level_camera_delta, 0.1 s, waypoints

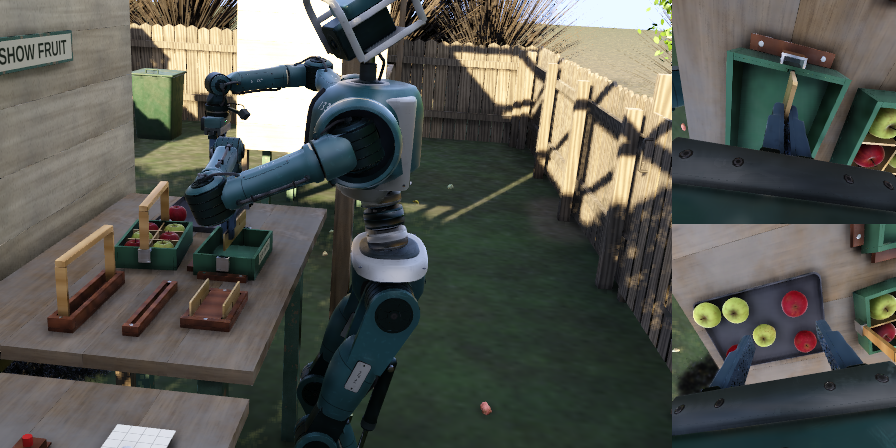R -316 482 2072, 1 100 -1, -12 -1 -99, 72. L -233 586 1706, 0 100 0, -99 0 12, 3. Base. Camera 685, 2 31 95, 100 -5 0

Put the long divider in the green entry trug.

R498504506501501500500 L500499500500500500497 B500500500
